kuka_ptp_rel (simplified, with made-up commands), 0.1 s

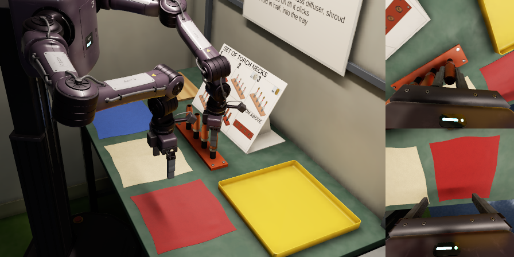R joints 79 60 -93 115 -81 -11 116, 399 -244 161, 0 0 -100, 49 -87 0, 110. L joints 84 -1 -115 54 -66 9 143, 547 2 89, 0 0 -100, -10 -99 0, 25. Torso joints 847. Base. Camera 550 -1287 970, -5 84 -54, 100 8 3

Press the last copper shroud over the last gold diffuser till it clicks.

R: PTP_REL {A1 0.00, A2 -0.03, A3 0.00, A4 -0.07, A5 0.00, A6 0.02, A7 -0.04}
L: PTP_REL {A1 -0.15, A2 -0.14, A3 -0.09, A4 -0.32, A5 0.08, A6 0.06, A7 -0.13}
L: GRIP(15.0)
